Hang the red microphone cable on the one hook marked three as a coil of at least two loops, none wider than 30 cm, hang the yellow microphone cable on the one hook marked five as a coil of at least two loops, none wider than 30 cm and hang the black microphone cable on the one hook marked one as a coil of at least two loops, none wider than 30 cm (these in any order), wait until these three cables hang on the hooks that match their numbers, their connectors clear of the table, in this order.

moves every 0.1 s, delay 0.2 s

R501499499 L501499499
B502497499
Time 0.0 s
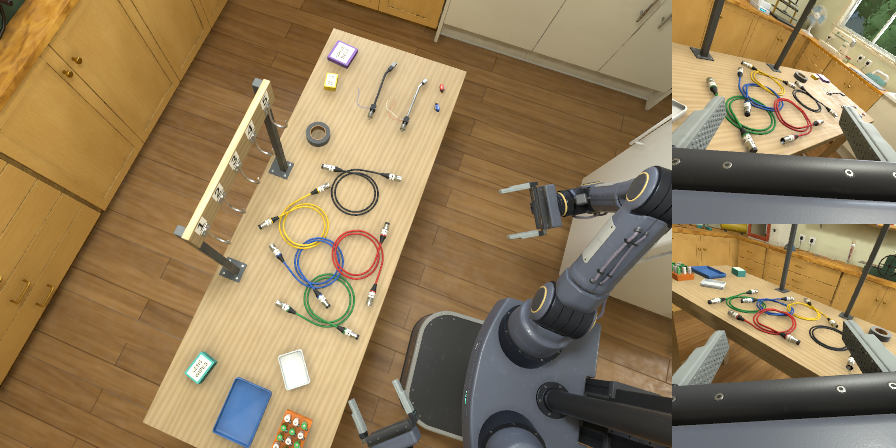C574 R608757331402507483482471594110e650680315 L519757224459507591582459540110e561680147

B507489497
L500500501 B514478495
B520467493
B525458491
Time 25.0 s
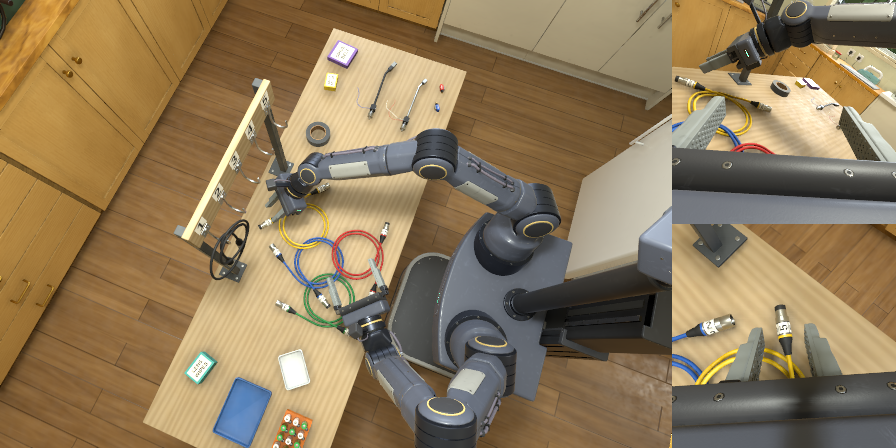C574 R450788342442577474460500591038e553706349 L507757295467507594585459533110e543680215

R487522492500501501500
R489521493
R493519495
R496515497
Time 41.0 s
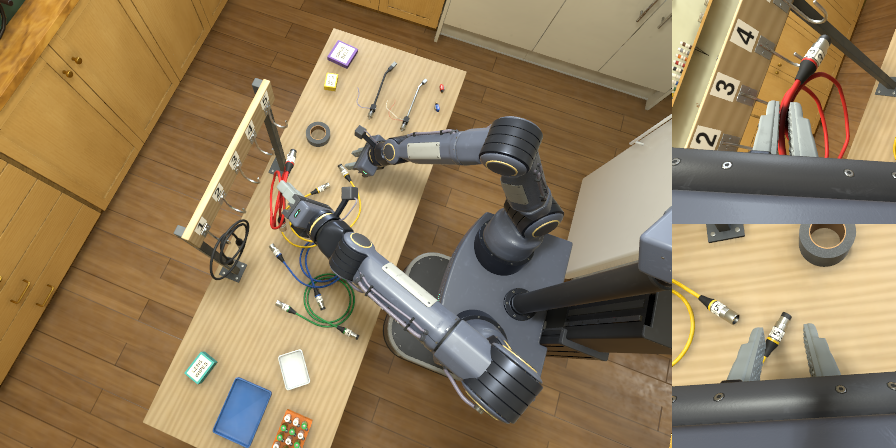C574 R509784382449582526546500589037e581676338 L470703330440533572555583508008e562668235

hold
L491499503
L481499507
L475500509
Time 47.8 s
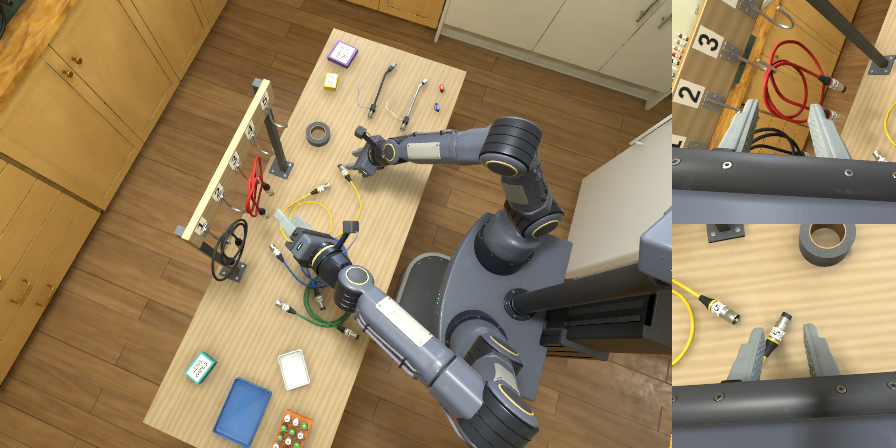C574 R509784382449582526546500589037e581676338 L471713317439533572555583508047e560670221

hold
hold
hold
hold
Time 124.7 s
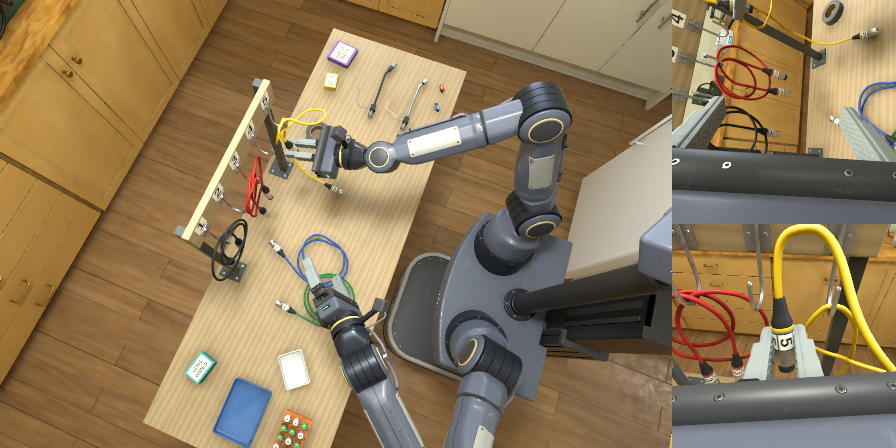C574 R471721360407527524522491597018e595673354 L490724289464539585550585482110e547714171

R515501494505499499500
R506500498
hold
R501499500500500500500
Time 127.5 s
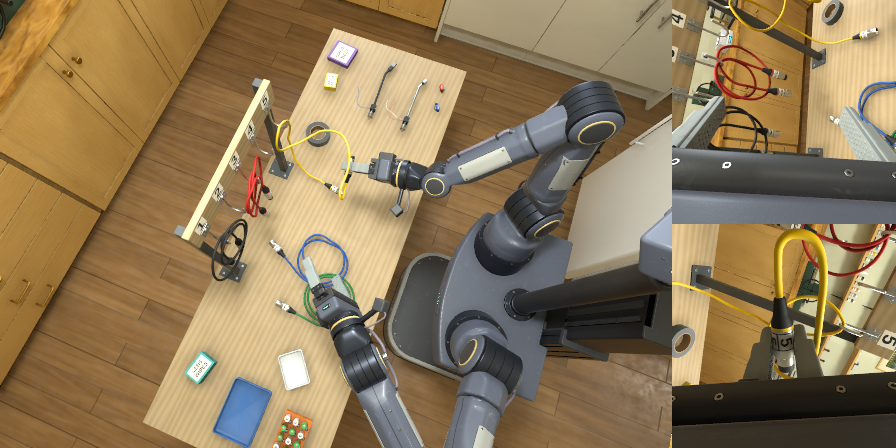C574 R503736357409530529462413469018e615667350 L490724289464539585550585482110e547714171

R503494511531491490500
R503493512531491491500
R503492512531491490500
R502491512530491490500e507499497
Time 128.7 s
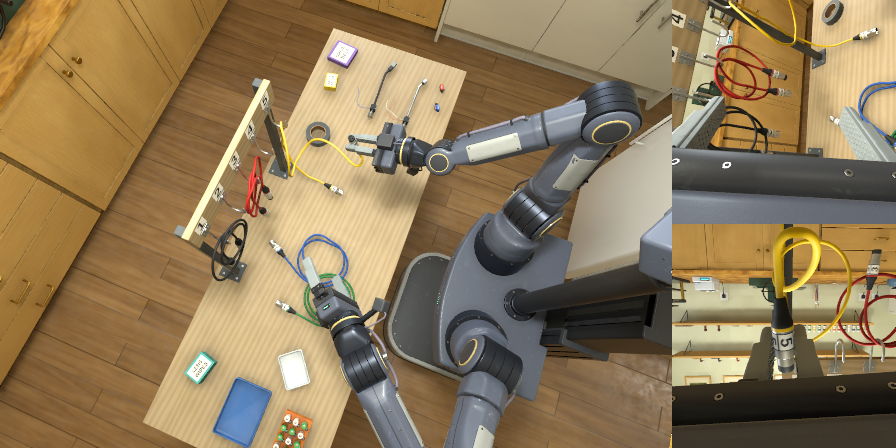C574 R506729369410530532469509405018e622667350 L490724289464539585550585482110e547714171

hold
hold
hold
hold
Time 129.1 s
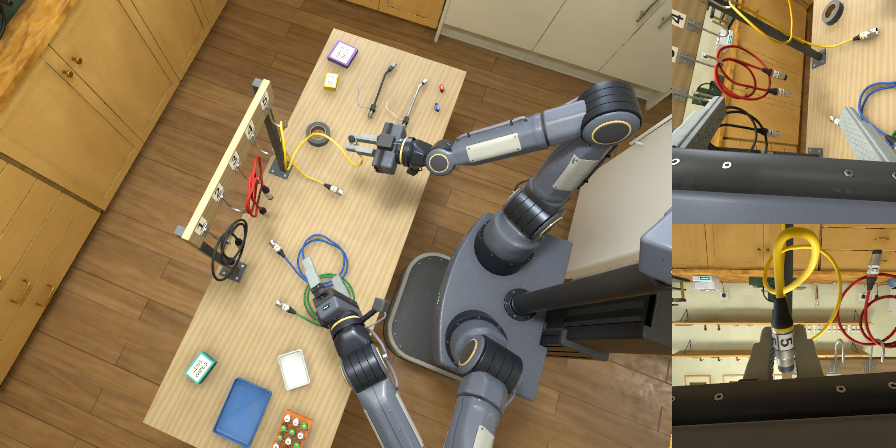C574 R506729369410530532469509405018e622667350 L490724289464539585550585482110e547714171

hold
hold
hold
hold
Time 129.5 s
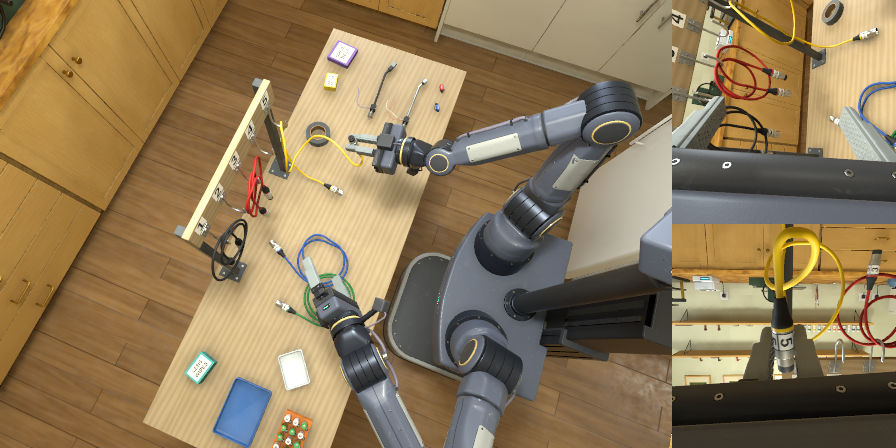C574 R506729369410530532469509405018e622667350 L490724289464539585550585482110e547714171

hold
R498494500509497497500
R494487500518493495500
R492483500525491493500
R491481500529490492500
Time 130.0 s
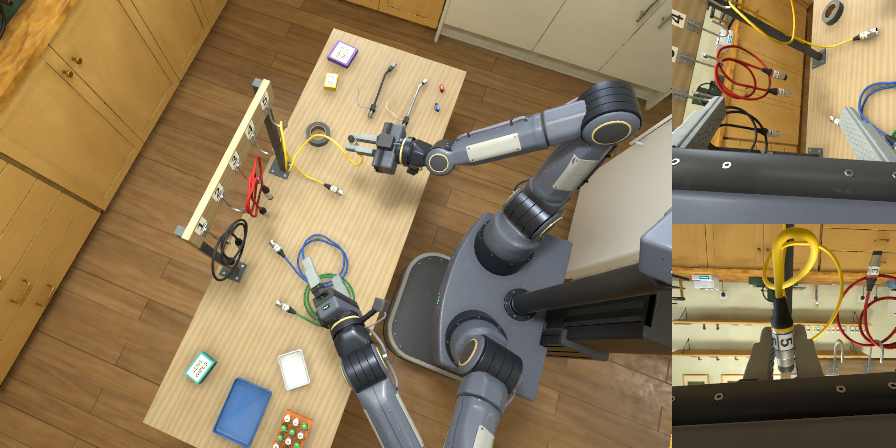C574 R505728369410530532472518406018e622666349 L490724289464539585550585482110e547714171

R490480500530490492500
R489479500531489492500
R489481499530490492500
R489483498531490492500
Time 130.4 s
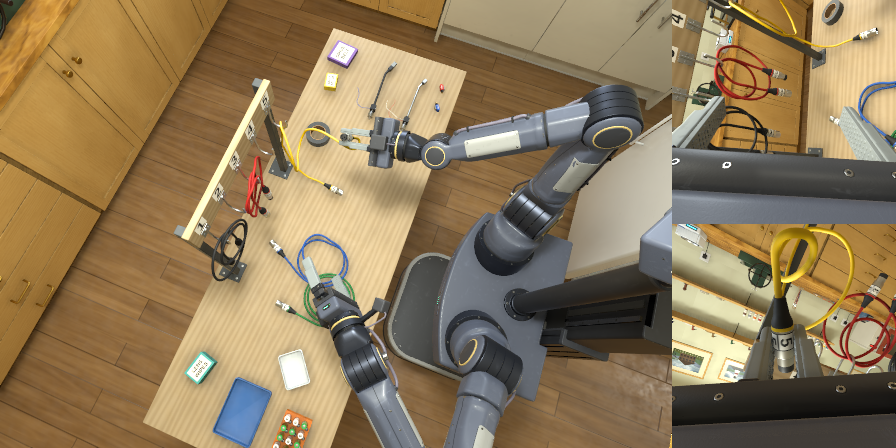C574 R501721369409528531488553416018e622666347 L490724289464539585550585482110e547714171

R488485496531489492500
R487487495531490493500
R486489494532490493500
R485492492531489493500
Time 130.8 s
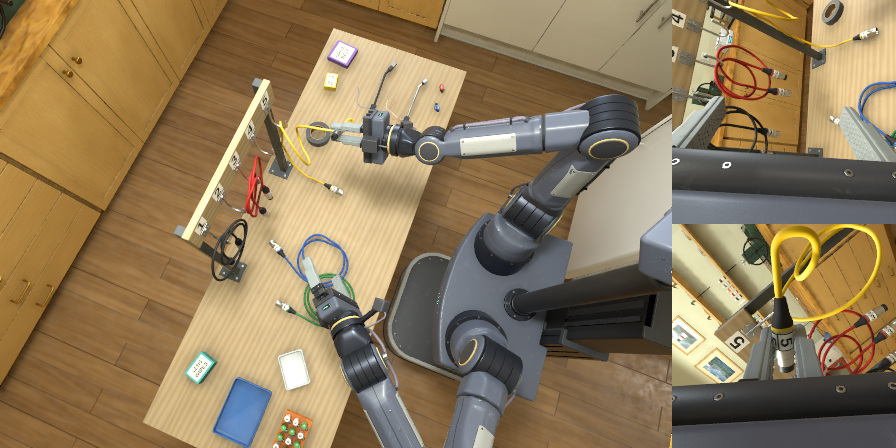C574 R495714368408526529508585447018e619665342 L490724289464539585550585482110e547714171

R483495491531489494500
R483497490531490494500
R482498489531490494500
R484498489528490495500
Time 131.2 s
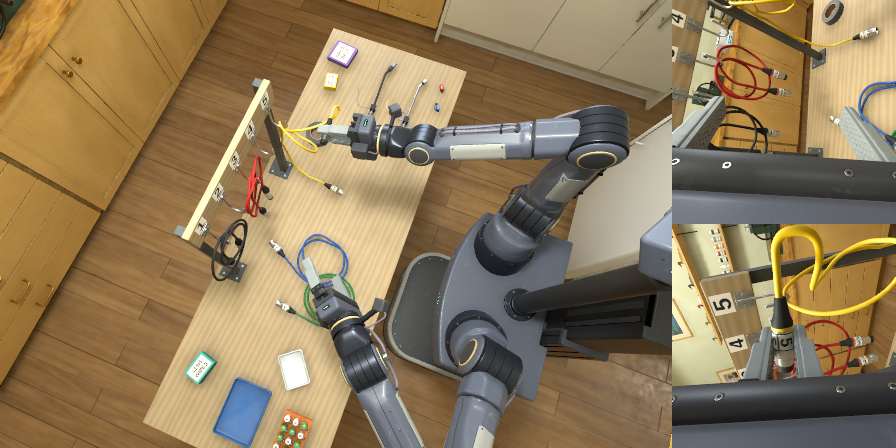C574 R487711365406523525523597500018e611665335 L490724289464539585550585482110e547714171

R487499491523492496500
R491499493518494497500
R495499496510496499500
hold
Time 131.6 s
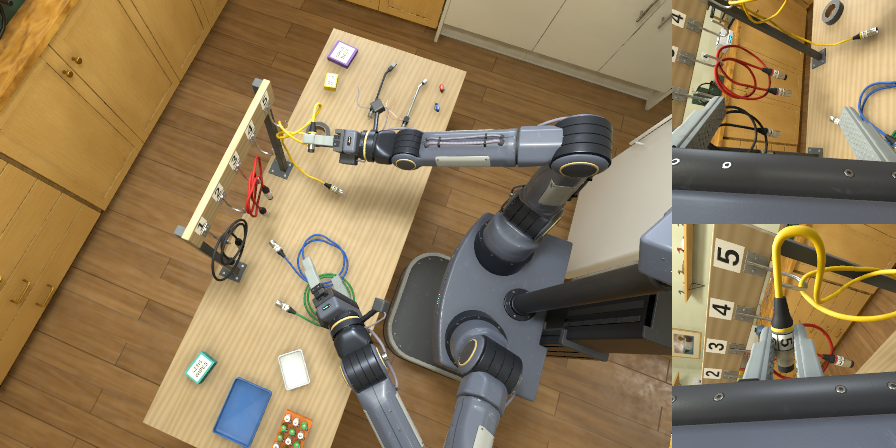C574 R480710360405521521528587539018e606666332 L490724289464539585550585482110e547714171

R502499501500500500500
R502499500
hold
hold
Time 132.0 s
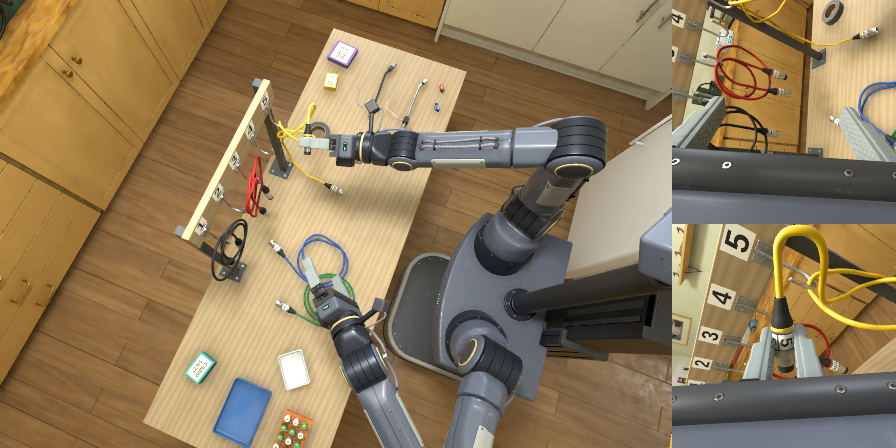C574 R479710360404521520528585545018e605666333 L490724289464539585550585482110e547714171

hold
R508499504489503503500
R514500508477507505500
R519500512468510507500
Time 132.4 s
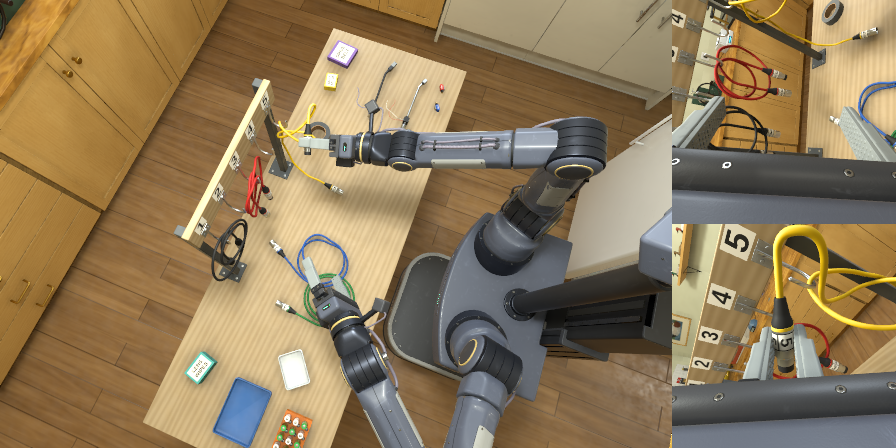C574 R479710360404521521528586543018e605666333 L490724289464539585550585482110e547714171

R520501513464511508500
R521501512463512509500
R520502511462512510500
R519504510462512511500
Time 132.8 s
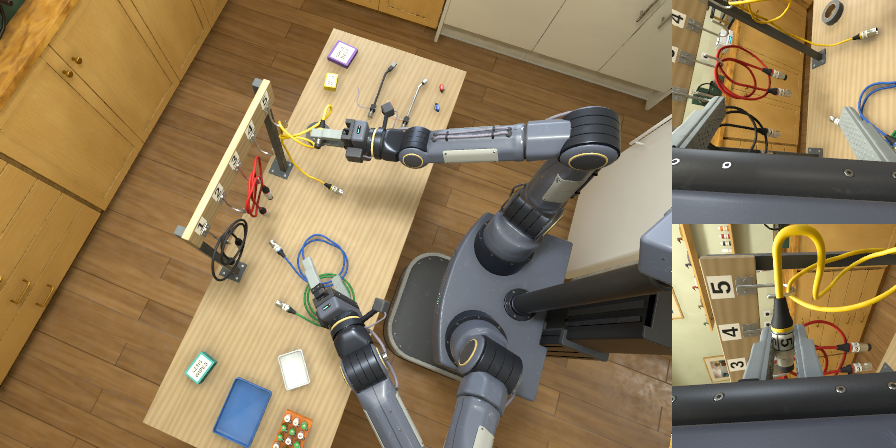C574 R486711364405521524520598495018e611665337 L490724289464539585550585482110e547714171

R518505508462511511500
R516506505463511511500
R514508504462511512500
R512510501462511512500
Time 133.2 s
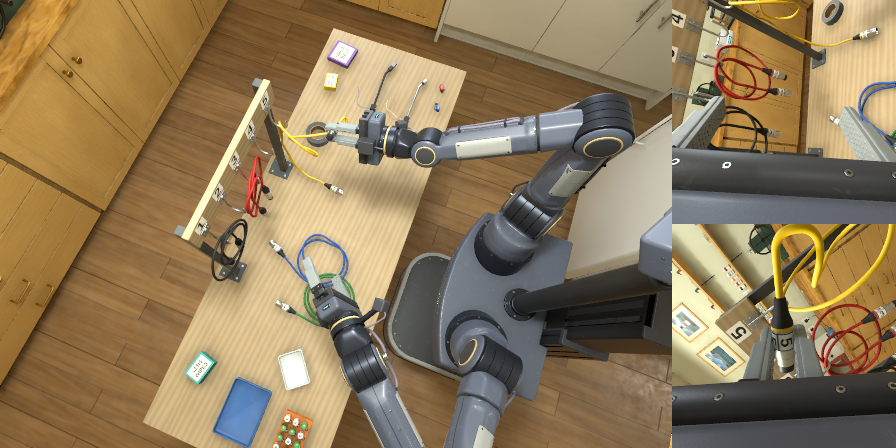C574 R495713368407521530496576436018e619666344 L490724289464539585550585482110e547714171

R511510500463511512500
R510510498462511513500
R509510496463510514500
R507510494463509515500
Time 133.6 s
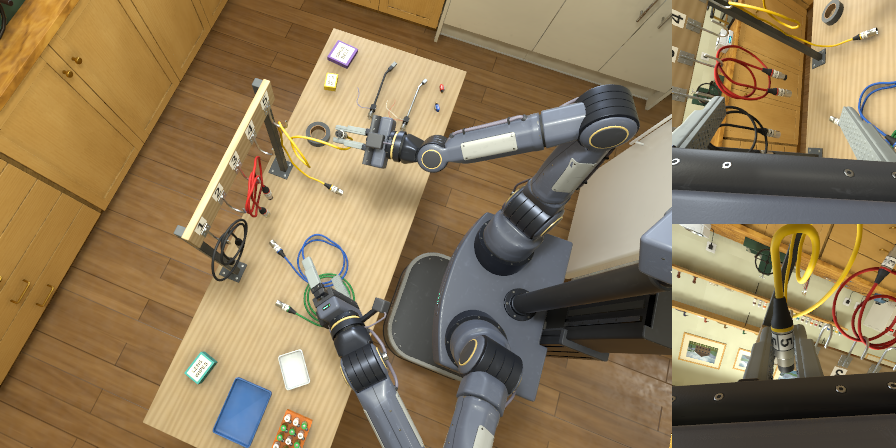C574 R499718368408521534473529408018e621666348 L490724289464539585550585482110e547714171

R506508493463508515500
R505508491462508516500
R504507489462508517500
R501506488463507518500
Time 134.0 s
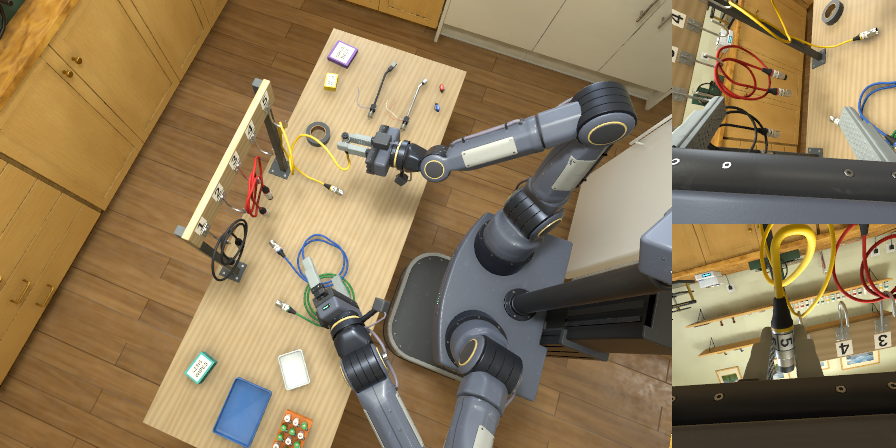C574 R501722366408519535462477410018e620667350 L490724289464539585550585482110e547714171

R500505487463506518500
R500503487462506518500
R500501488462505518500
R500498491463505517500
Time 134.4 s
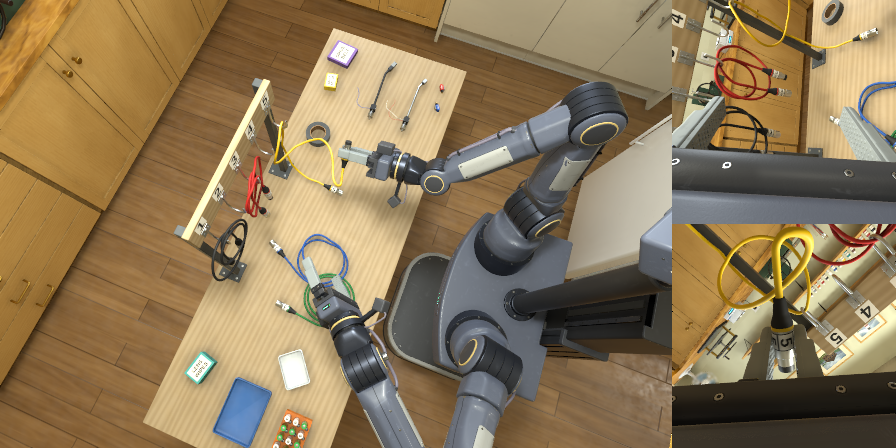C574 R501724360407513535467426442018e616667350 L490724289464539585550585482110e547714171

R499496492463505517500
R498494493462505517500
R497492494462505516500
R497489496461505515500
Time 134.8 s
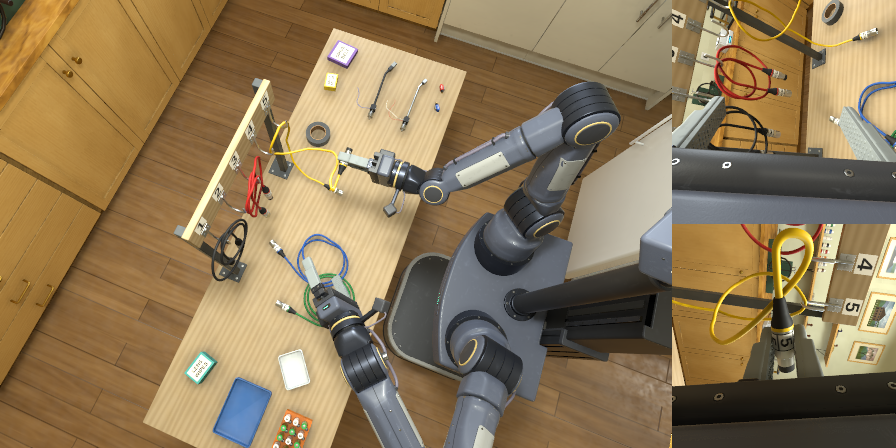C574 R500724356407509537490400499018e612667350 L490724289464539585550585482110e547714171

R497488497461504515500
R495489499462505514500
R492490500461507513500e499500498
R490492502461508511500e497500496
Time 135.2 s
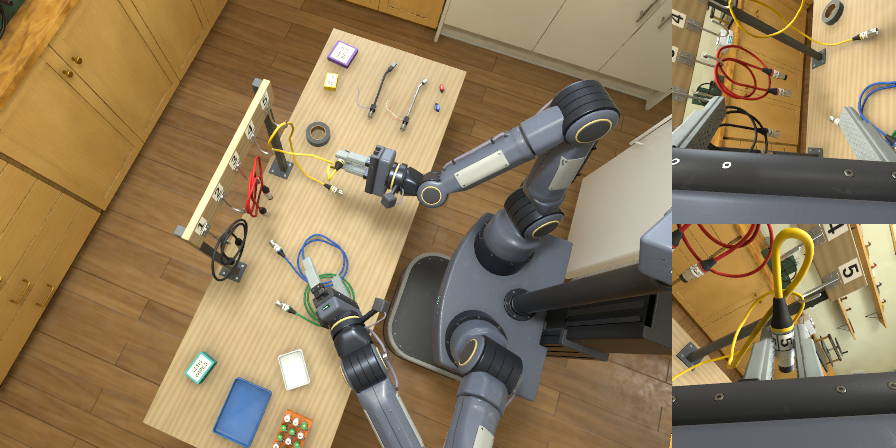C574 R498720354408509538510412547018e612668351 L490724289464539585550585482110e547714171

R489494503461509509500
R487495504461510507500
R486497505461511506500
R484499505461512505500
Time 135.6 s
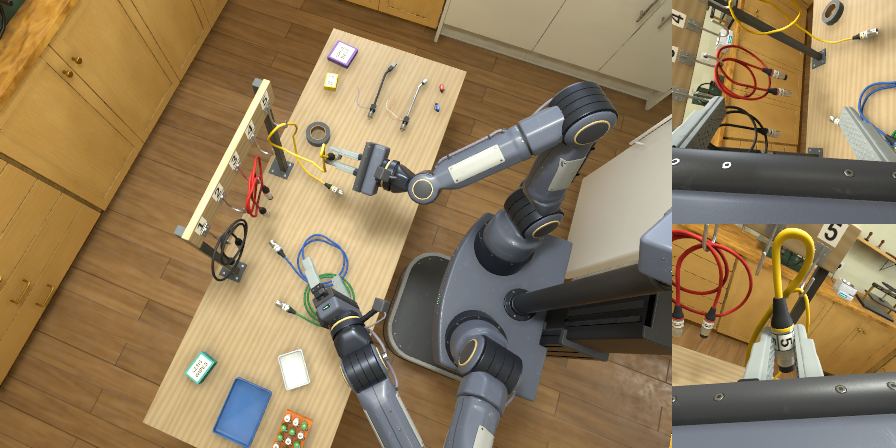C574 R493717355411518542530455584018e611668351 L490723289464539585550585482110e547714171

R483500506461512503500
R483501506462511503500
R484500505463511503500
R487500503469509503500
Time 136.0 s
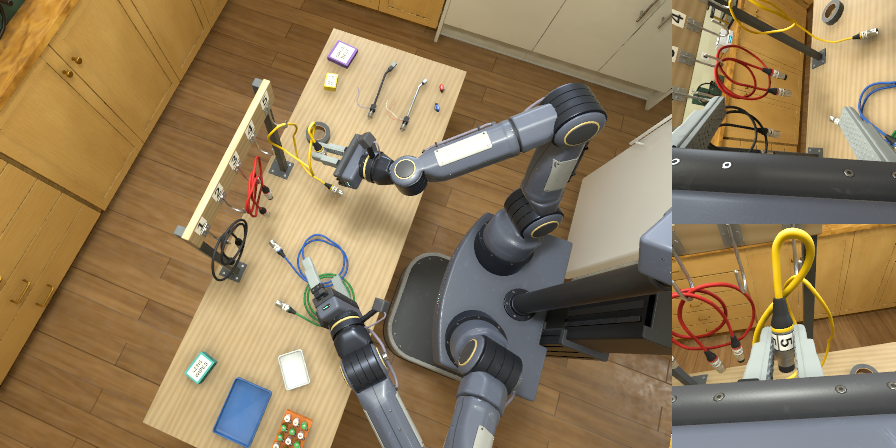C574 R485717358417539540549515586018e606669351 L490724289464539585550585482110e547714171

R490499502477507502500
R495499502486504501500
hold
hold
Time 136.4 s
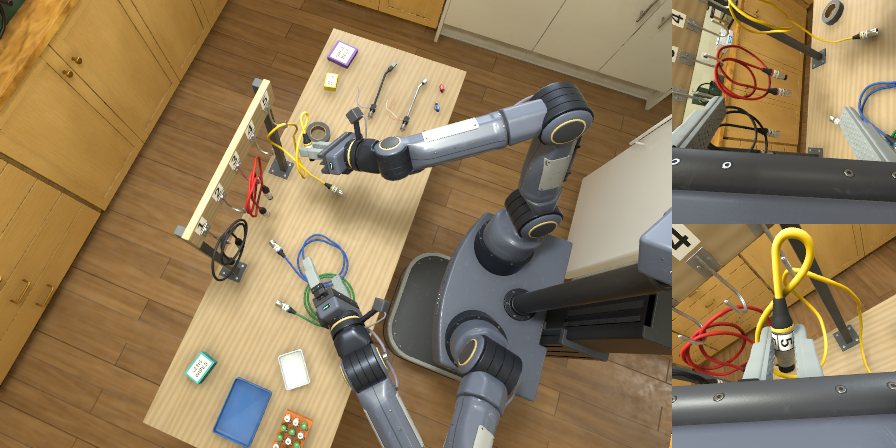C574 R480717359420550533556545569018e602670352 L490724289464539585550585482110e547714171

hold
hold
R507500495499498495500
R513501490497495490500
R517501486497493486500
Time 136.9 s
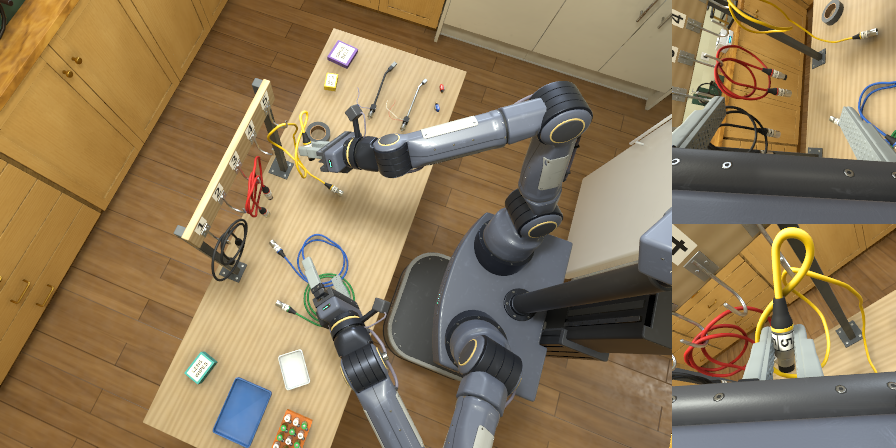C574 R480717359420550532556546569018e602670352 L490724289464539585550585482110e547714171

R518501485496492484500
R519502483496492484500
R519502484496492484500
R520501483496491484500
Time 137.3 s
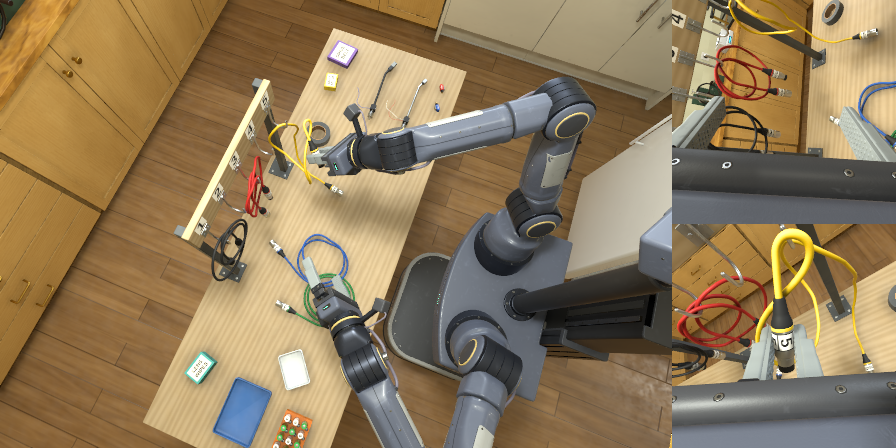C574 R486718353428566523558538572018e604670355 L490724289464539585550585482110e547714171

R519501484496491484500
R519501484496492484500
R520501484496493484500
R518500486497493486500
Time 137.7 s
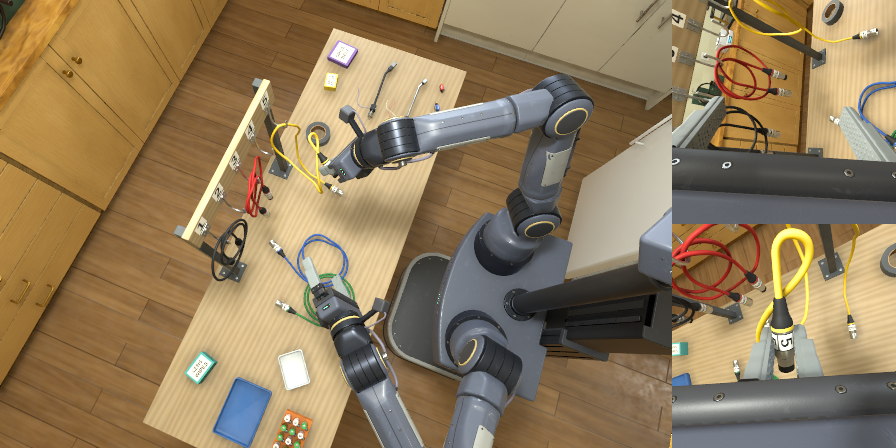C574 R493719346443582510556529577018e603671357 L490724289464539585550585482110e547714171

R515499489497494489500
R509499494498497493500
hold
hold
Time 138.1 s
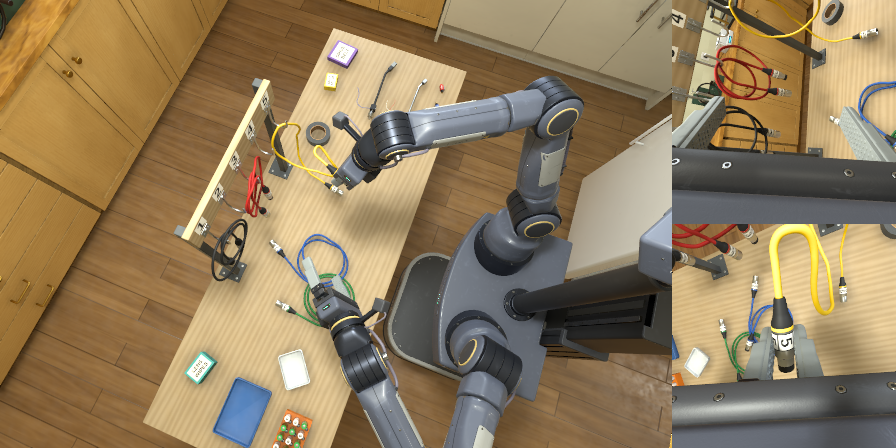C574 R500719340461592501553522582018e599672357 L490724289464539585550585482110e547714171

hold
hold
hold
hold
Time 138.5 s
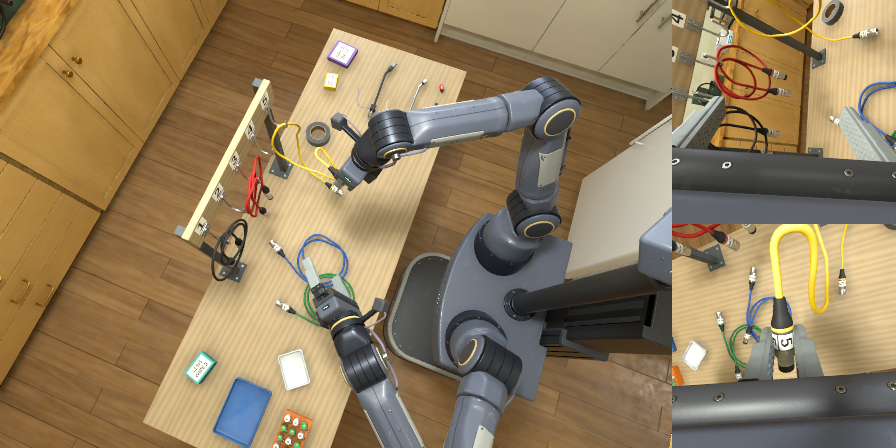C574 R501719339463593500553521582018e599673357 L490724289464539585550585482110e547714171

hold
hold
hold
hold
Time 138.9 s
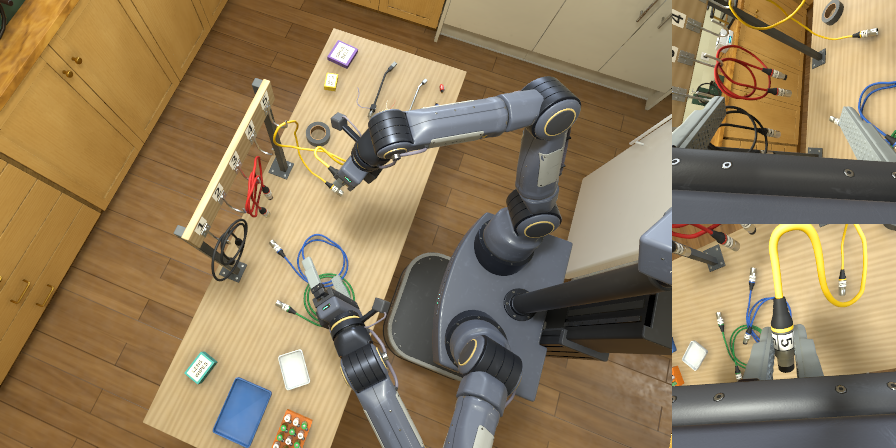C574 R501719339463593500553521582018e599673357 L490724289464539585550585482110e547714171

hold
hold
hold
hold
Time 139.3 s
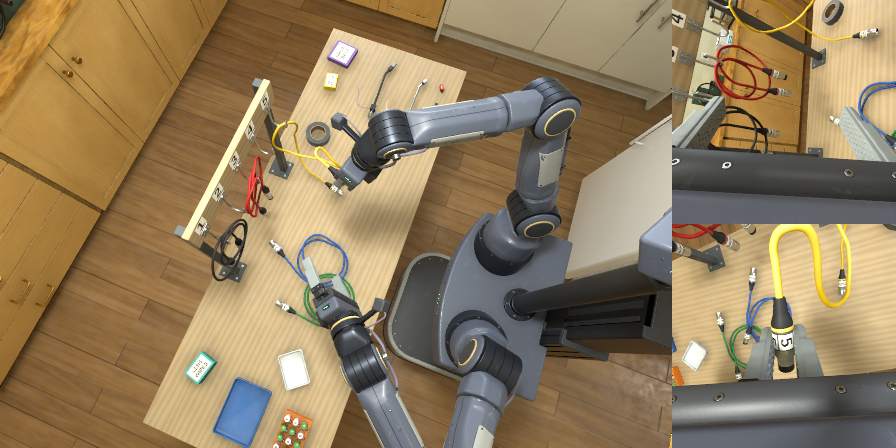C574 R501719339463593500553521582018e599673357 L490724289464539585550585482110e547714171

hold
hold
R496498505500503505500
R490497510500507509500
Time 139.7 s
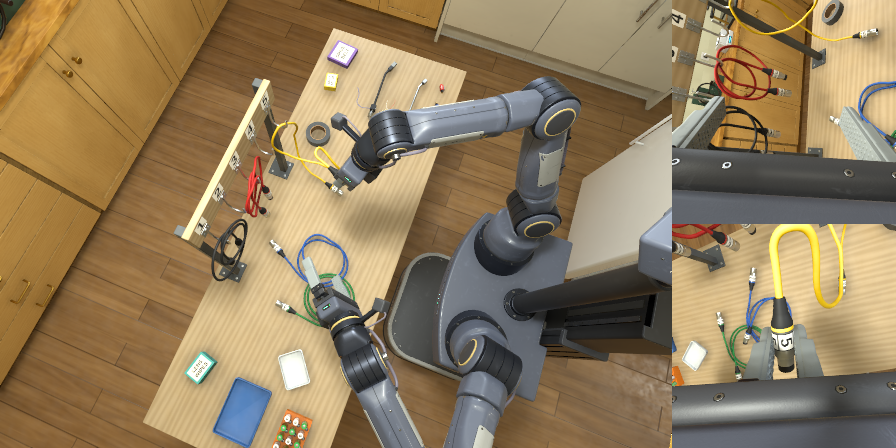C574 R501719339463593500553521582018e599673357 L490724289464539585550585482110e547714171

R487496514499510511500
R485495514499511513500
R485495515499512514500
R486495515500512513500
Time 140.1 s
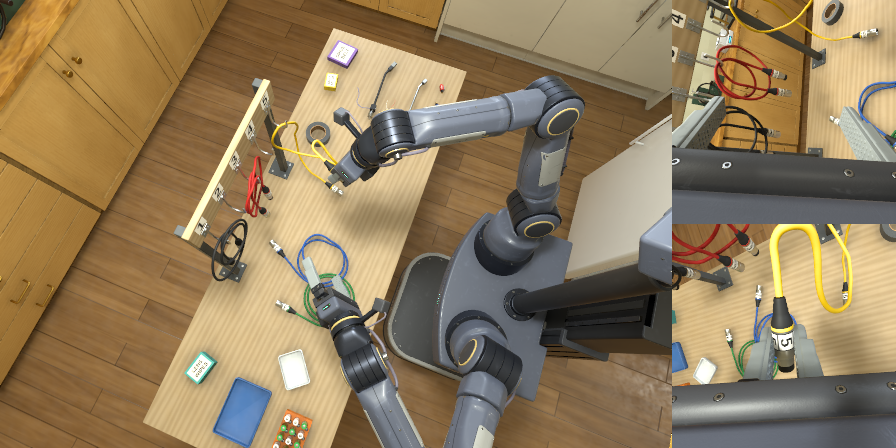C574 R497718343454589503558527577018e600672357 L490724289464539585550585482110e547714171

R485495516500512513500
R485495516499511514500
R486495516499511514500
R486495515500512513500
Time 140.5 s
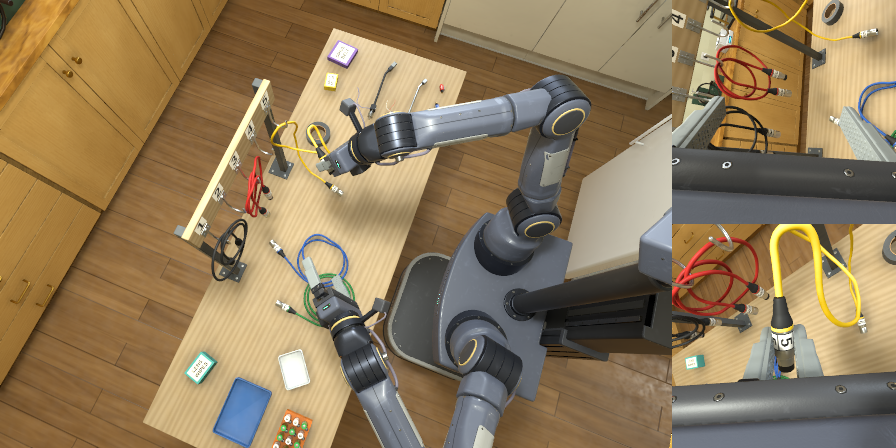C574 R490717349439578512564539566018e603671357 L490724289464539585550585482110e547714171

R486495515500512513500
R487495515499511513500
R489495514499510511500
R491496511500508509500
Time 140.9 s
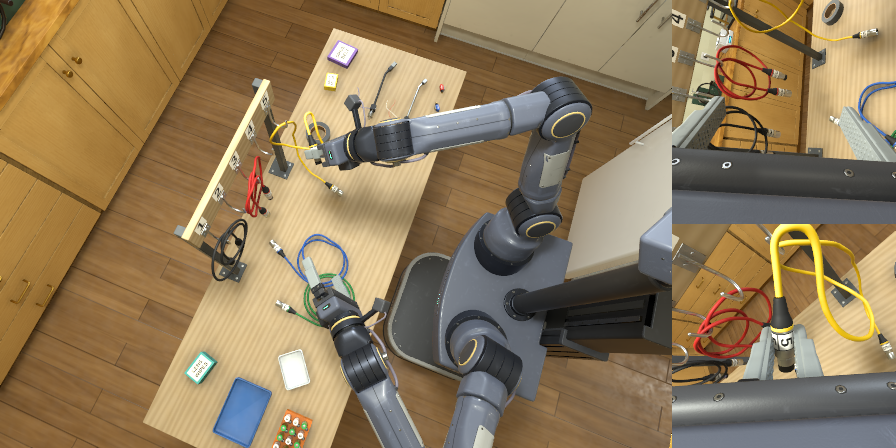C574 R482715356427564525565554553018e602671354 L490724289464539585550585482110e547714171

R495498506500504506500
hold
hold
hold
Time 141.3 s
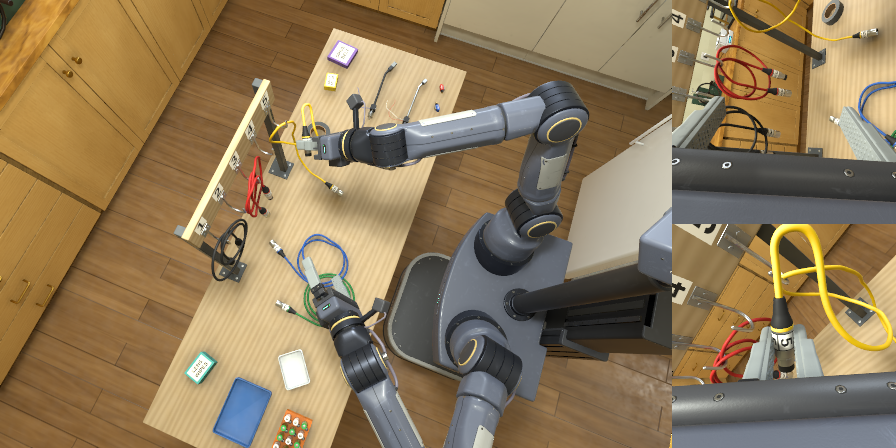C574 R479714360423556531563562547018e601671353 L490724289464539585550585482110e547714171

hold
hold
R493499505500501500500
R484499508
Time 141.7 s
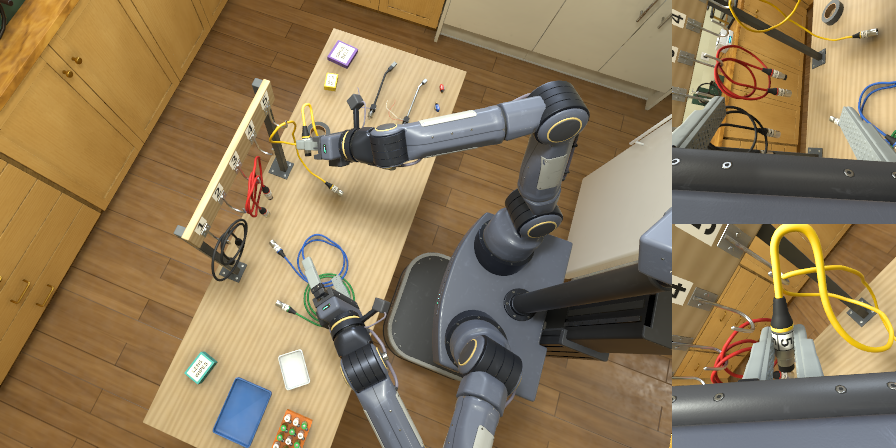C574 R479714360423555531563562547018e601671353 L490724289464539585550585482110e547714171

R480499509
R481499509500500500500
R481498509
R482499508
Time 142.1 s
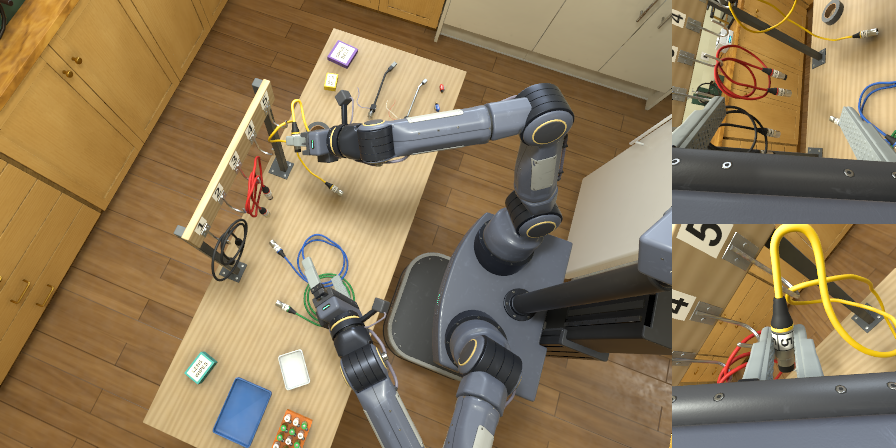C574 R472714363423556532564562546018e596672353 L490724289464539585550585482110e547714171

R483502508502500501500
R487506506503500502500e486504493
R492511503505501502500e490501490
R496514500506501503500e493500489
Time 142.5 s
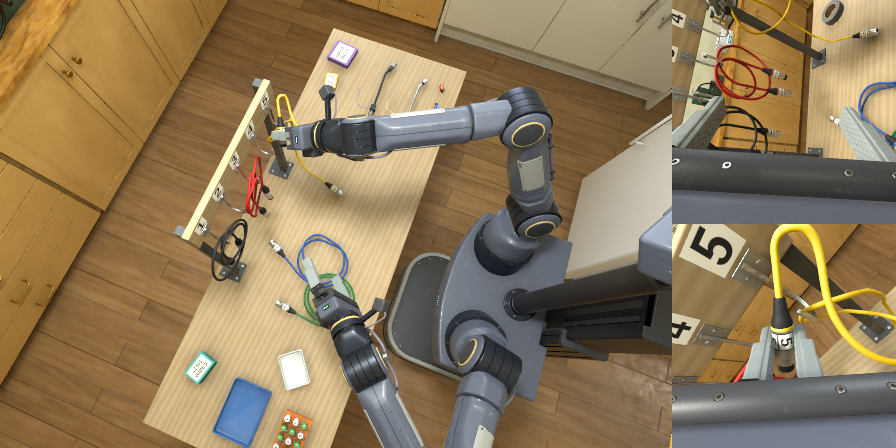C574 R464715367423555532564561547018e588676353 L490724289464539585550585482110e547714171

R498516500507501503500
R499516501507500503500
R499517501507500503500
R499518501507501503500
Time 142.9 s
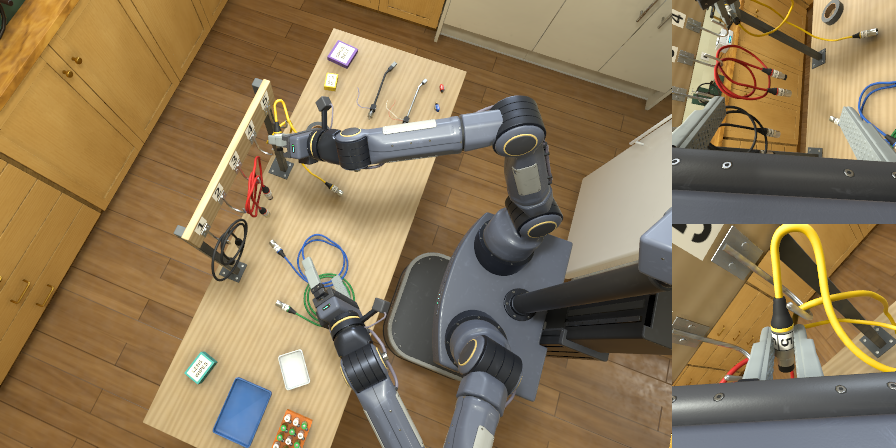C574 R461721367422549538562559552018e585676349 L490724289464539585550585482110e547714171

R499518501507501502500
R499520501507501501500
R499520502507501501500
R500519502506501501500
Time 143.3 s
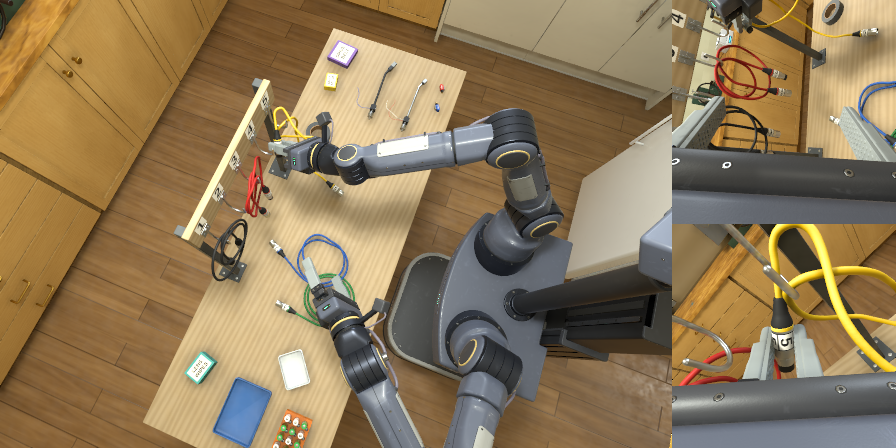C574 R460728367420542543560555558018e581677343 L490724289464539585550585482110e547714171

R500512503503501501500
R501504503
hold
hold
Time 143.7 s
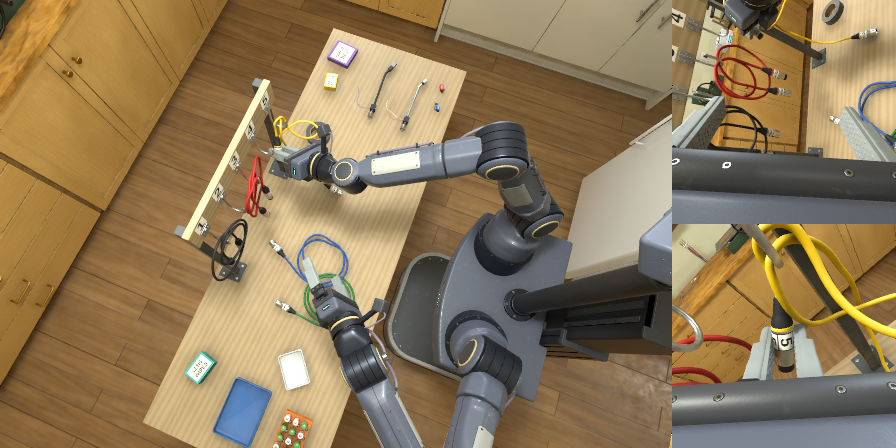C574 R459734367420537547560551562018e577678337 L490724289464539585550585482110e547714171

hold
hold
hold
R501507502503500499500
R500513503506499498500
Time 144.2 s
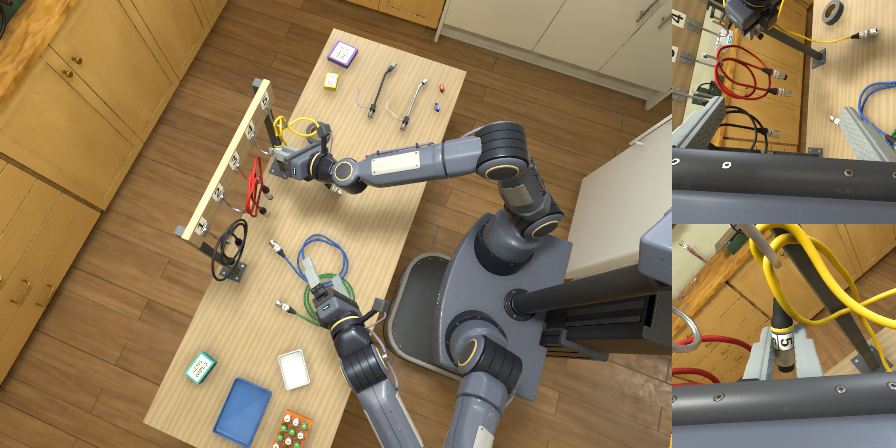C574 R459734367420537547560551561018e577678337 L490724289464539585550585482110e547714171

R499517502508499498500
R499517501508499498500e488509489
R499518500508499497500
R499519500508499496500
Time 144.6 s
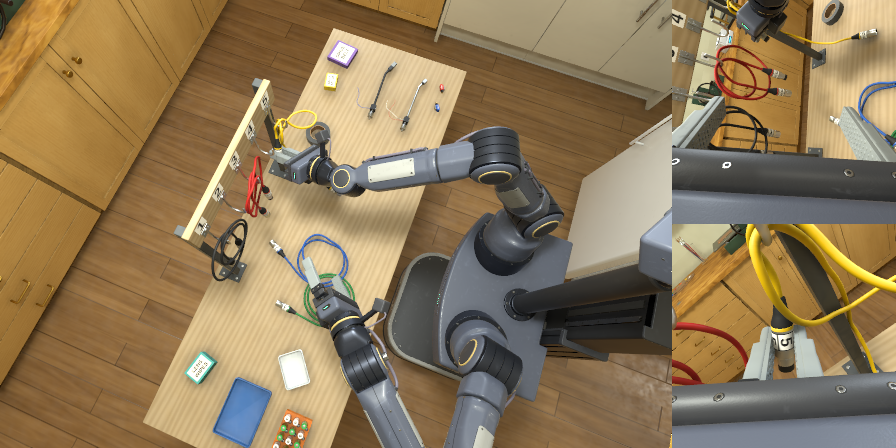C574 R459739368420534550561544566018e574680336 L490724289464539585550585482110e547714171

R499518500507500497500
R499519500507499497500
R500518501507499497500
R501516501507500497500
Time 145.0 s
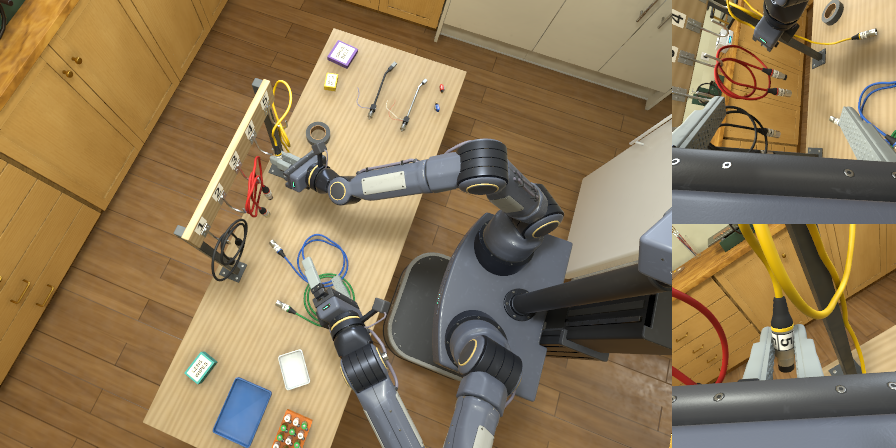C574 R458747368422532554562533571018e569684332 L490724289464539585550585482110e547714171

R501516501507500497500
R501516500507499497500
R502515501507499497500
R502514500506500497500
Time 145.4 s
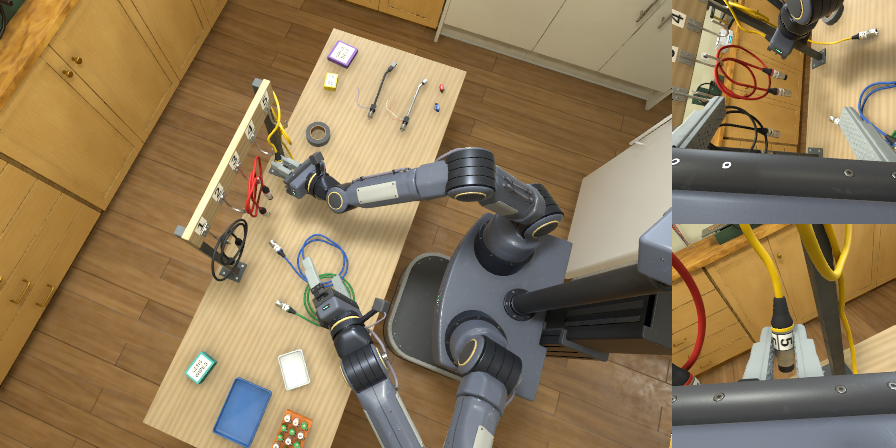C574 R458755368423530556563522575018e565688330 L490724289464539585550585482110e547714171

R502508500504500498500
R501502500
hold
hold
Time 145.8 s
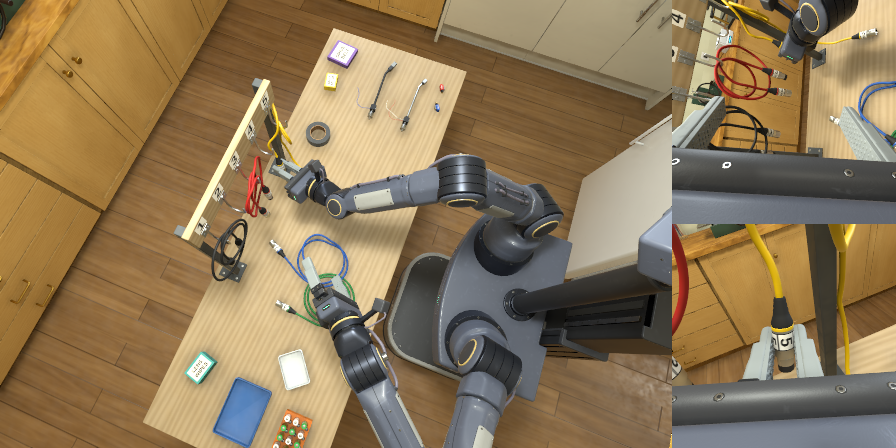C574 R458759368424528558563513577018e562691328 L490724289464539585550585482110e547714171

hold
hold
hold
hold
R501499501500500500527
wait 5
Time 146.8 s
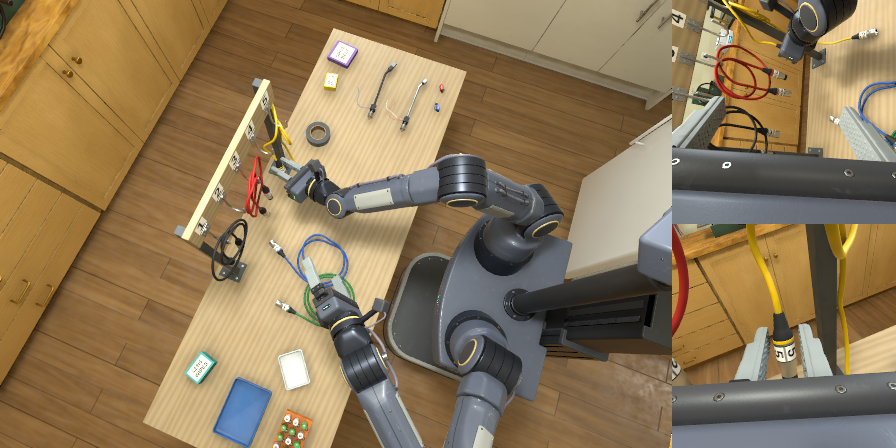C574 R458759368424528558563513577035e562692328 L490724289464539585550585482110e547714171

R506497497
R513495492
R519492488e512488493
R523491487500499500500e515485493
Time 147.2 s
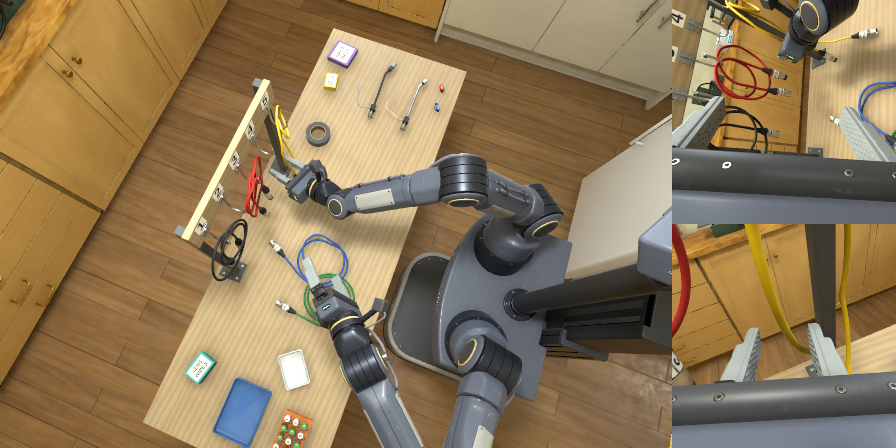C574 R460759367423528558563513577045e563690327 L490724289464539585550585482110e547714171

R527486489501497499500e522480499
R533481494502493498500e531475508
R538477497503490498500
R542476499504489497500
